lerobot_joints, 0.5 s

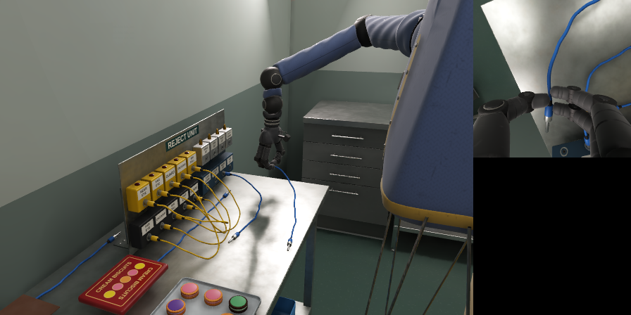R joints 94 68 -116 111 -67 -9 63, 621 -499 91, 3 -1 -100, 37 93 0, 2, tips 0 -16 159, 15 6 161, -15 11 160. Torso joints 861. Base. Camera 150 938 689, 37 -86 -35, -92 -39 -2
{"j1.pos": 93.7, "j2.pos": 68.5, "j3.pos": -116.3, "j4.pos": 111.3, "j5.pos": -67.5, "j6.pos": -8.7, "j7.pos": 63.0, "grip.pos": 1, "thumb_x.pos": 0.0, "thumb_y.pos": -15.6, "thumb_z.pos": 158.7, "index_x.pos": 15.2, "index_y.pos": 6.1, "index_z.pos": 160.5, "middle_x.pos": -15.2, "middle_y.pos": 11.4, "middle_z.pos": 160.0, "t1.pos": 860.7, "forward.pos": 0.0, "left.pos": 0.0, "turn_left.pos": 0.0}

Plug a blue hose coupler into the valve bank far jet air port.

{"j1.pos": 92.8, "j2.pos": 61.7, "j3.pos": -117.5, "j4.pos": 97.4, "j5.pos": -63.7, "j6.pos": -3.3, "j7.pos": 35.2, "grip.pos": 0, "thumb_x.pos": 0.0, "thumb_y.pos": -8.2, "thumb_z.pos": 154.6, "index_x.pos": 15.2, "index_y.pos": -0.5, "index_z.pos": 157.2, "middle_x.pos": -15.2, "middle_y.pos": 4.9, "middle_z.pos": 156.9, "t1.pos": 860.2, "forward.pos": 0.1, "left.pos": 0.0, "turn_left.pos": 0.0}
